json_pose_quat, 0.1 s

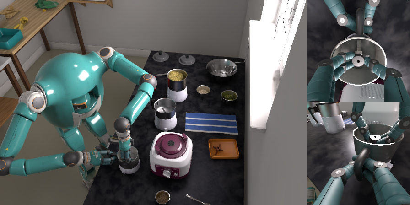R 450 -72 49, 38 83 -42, 91 -42 -1, 0, tips 0 8 141, 12 -5 143, -12 -6 144. L 512 -39 80, 0 0 -100, -57 82 0, 18, tips 0 19 145, 12 -16 146, -12 -16 146. Base. Camera 1244 -508 1244, -53 49 -69, 72 69 -6
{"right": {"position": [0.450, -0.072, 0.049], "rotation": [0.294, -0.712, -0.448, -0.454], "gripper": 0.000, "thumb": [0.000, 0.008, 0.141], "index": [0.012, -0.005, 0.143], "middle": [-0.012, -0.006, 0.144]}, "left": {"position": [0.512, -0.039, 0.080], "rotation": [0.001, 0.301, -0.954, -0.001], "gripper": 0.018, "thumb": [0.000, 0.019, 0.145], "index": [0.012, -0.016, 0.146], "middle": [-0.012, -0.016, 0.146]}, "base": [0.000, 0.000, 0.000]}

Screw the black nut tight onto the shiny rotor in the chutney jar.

{"right": {"rotation": [0.295, -0.711, -0.449, -0.453], "thumb": [0.000, 0.015, 0.136], "index": [0.012, -0.010, 0.140], "middle": [-0.012, -0.014, 0.139]}, "left": {"position": [0.512, -0.040, 0.080], "rotation": [0.001, 0.307, -0.952, -0.001], "gripper": 0.020, "thumb": [0.000, 0.020, 0.145], "index": [0.012, -0.018, 0.146], "middle": [-0.012, -0.018, 0.146]}}
